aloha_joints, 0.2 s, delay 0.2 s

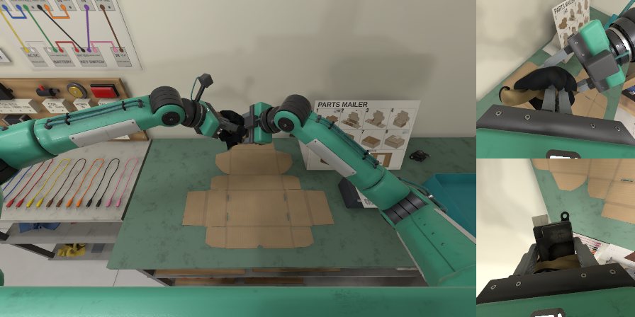R joints 48 27 -49 110 51 -69 141, 620 -6 293, 45 60 -67, -84 2 -55, 63. L joints 76 42 -81 112 72 -40 11, 602 16 327, 36 -71 -60, -88 -47 2, 3. Torso joints 712. Base. Head 0 50. Camera 134 0 738, 64 0 -77, 0 -100 0
[1.322, 0.732, -1.419, 1.959, 1.259, -0.706, 0.188, 0.03, 0.831, 0.467, -0.849, 1.925, 0.889, -1.207, 2.459, 0.58, 0.712, 0.000, 0.000, 0.000, 0.001, 0.873]

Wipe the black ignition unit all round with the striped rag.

[1.262, 0.763, -1.419, 2.049, 1.122, -0.693, 0.283, 0.02, 0.830, 0.466, -0.851, 1.930, 0.903, -1.204, 2.445, 0.49, 0.712, 0.000, 0.000, 0.000, 0.001, 0.873]
